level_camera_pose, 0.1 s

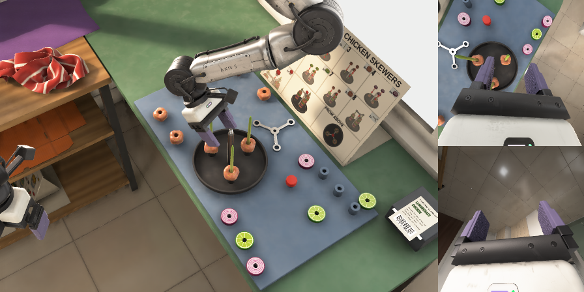R -372 823 371, 0 100 0, 99 0 -13, 94. L 5 990 690, 51 77 -39, -61 0 -79, 59. Base. Camera 1219, 0 84 55, 100 0 0
R407706343500600500599500487094 L501748423551577461439500421059 B500500500

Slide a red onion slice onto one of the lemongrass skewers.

L506748409550577460438500422059
